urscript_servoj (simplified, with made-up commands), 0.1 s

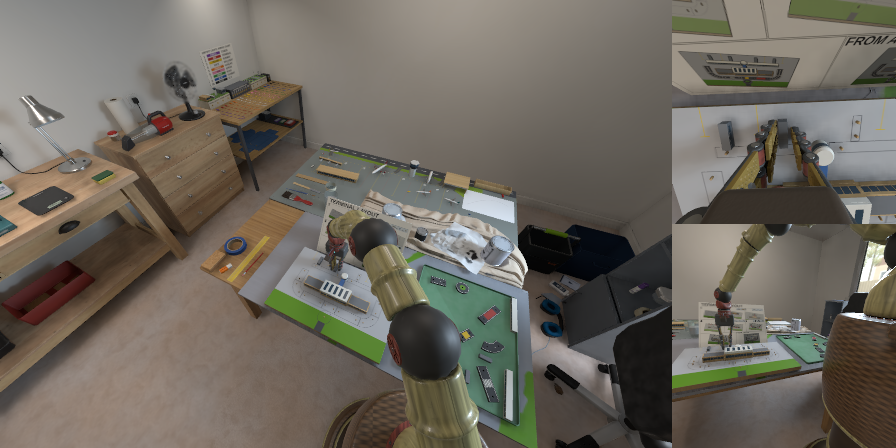R joints -22 54 27 57 0 42 41, 694 275 53, -1 0 -100, -33 -94 0, 22. Torso joints 269. Base. Camera 60 205 1051, 67 8 -74, 12 -99 0
servoj([-0.3897, 0.9432, 0.4709, 1.0001, 0.0079, 0.7289, 0.7221])
rq_move(213)
set_torso([0.269])
set_base([0.000, 0.000, 0.0000])

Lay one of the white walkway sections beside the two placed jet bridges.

servoj([-0.3896, 0.9309, 0.4708, 1.0072, 0.0077, 0.7334, 0.7222])
rq_move(199)
set_base([0.000, 0.000, 0.0002])
